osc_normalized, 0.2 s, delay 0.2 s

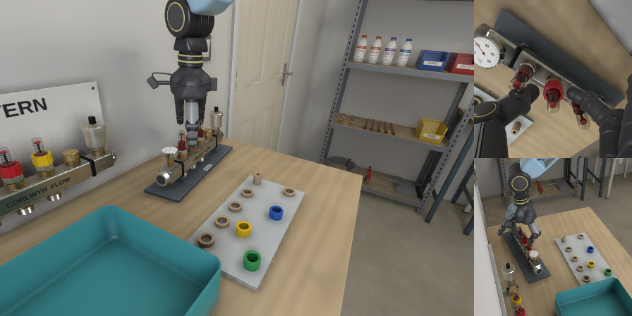R 848 -69 116, 0 -1 -100, 74 -67 1, 40, tips 0 -32 176, 30 110 169, 0 31 178, -30 109 169. Camera 383 385 378, 50 -74 -45, -80 -59 7

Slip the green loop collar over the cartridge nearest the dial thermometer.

[0.000, 0.000, 0.145, 0.000, 0.000, 0.000, 0.47, 0.000, 0.000, 0.000, 0.000, 0.020, -0.011, 0.000, 0.000, 0.000, 0.000, 0.008, -0.007]
